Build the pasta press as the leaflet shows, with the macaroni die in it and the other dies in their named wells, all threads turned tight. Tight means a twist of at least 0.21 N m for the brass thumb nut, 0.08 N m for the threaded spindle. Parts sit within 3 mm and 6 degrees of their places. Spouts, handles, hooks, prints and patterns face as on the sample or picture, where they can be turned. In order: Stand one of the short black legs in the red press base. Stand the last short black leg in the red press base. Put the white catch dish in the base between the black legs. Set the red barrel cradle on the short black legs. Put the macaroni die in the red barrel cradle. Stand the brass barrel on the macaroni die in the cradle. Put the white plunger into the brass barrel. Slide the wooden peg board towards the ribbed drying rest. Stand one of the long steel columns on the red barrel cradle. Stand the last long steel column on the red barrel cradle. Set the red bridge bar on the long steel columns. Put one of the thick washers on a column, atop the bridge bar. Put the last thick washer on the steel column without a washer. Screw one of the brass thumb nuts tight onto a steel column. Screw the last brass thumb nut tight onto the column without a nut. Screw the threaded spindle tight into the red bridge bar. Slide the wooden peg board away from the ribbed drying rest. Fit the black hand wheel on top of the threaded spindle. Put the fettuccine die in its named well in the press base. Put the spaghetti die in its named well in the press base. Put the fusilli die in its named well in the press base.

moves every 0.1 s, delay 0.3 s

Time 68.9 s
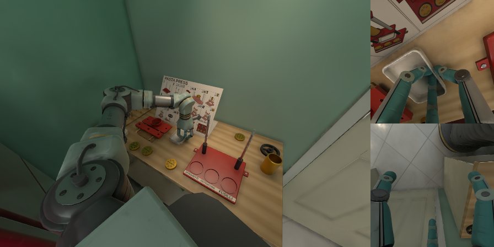C540 R618597244500600500459500591142t500418647i571541647m429541647e634557178 L501629377500600500584500446003t500512647i506496647m492495646e436555353 E544539

L500488500
L500476500
L500461499500497500500
L500452499500494500500
L500454499500492500500
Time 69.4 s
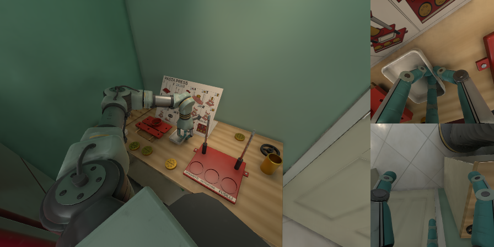C540 R618597244500600500459500591142t500418647i571541647m429541647e634557178 L501629377500600500584500446000t500510646i505496646m494496645e436555353 E544539

L500461499500492500500
L499475499500494501500
L499486499
hold
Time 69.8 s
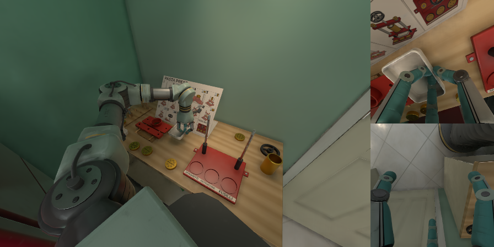C540 R618597244500600500459500591142t500418647i571541647m429541647e634557178 L501616377500600500587500450000t500510646i505496646m494496645e435550353 E544539

L500497499500499500500
hold
hold
hold
